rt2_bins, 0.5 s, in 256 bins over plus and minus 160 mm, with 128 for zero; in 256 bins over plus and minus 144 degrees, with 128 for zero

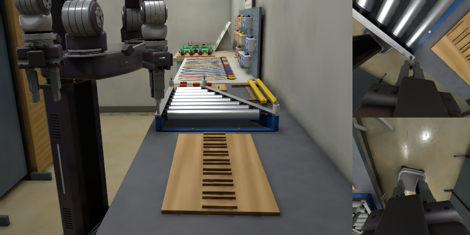R 101 -445 147, 0 0 -100, -92 -40 0, 40. L 304 -221 113, 0 0 -100, 69 -72 0, 16. Base. Camera 674 -1123 325, -32 91 -28, 95 32 -3

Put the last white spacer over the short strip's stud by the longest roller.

0 128 128 128 128 128 128 146 126 130 128 128 128 128 254 128 128 128
